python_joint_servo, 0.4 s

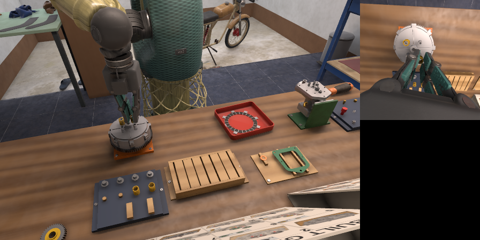R joints 145 38 33 98 -50 -73 50, 744 -308 134, 0 0 -100, 32 95 0, 12. Torso joints 457. Base. Camera 1266 -307 529, -73 19 -65, 29 96 -4
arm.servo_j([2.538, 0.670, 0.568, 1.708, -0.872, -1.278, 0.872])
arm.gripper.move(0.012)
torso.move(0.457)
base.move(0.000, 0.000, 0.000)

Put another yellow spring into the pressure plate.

arm.servo_j([2.522, 0.668, 0.555, 1.722, -0.882, -1.243, 0.878])
arm.gripper.move(0.008)
